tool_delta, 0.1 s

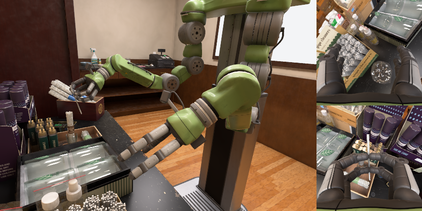R -346 222 748, -57 54 -63, -80 -18 57, 0, tips 18 -8 130, 18 7 130, -18 6 131, -18 -6 131. L -23 233 340, -76 64 -12, 23 43 87, 126, tips 18 74 147, 18 -74 147, -18 -74 147, -18 74 147. Camera 441, 1 31 95, 100 -5 0

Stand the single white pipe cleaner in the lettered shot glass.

R493550515492513513500t500503499i500495497m500495497r500505497 L500500500
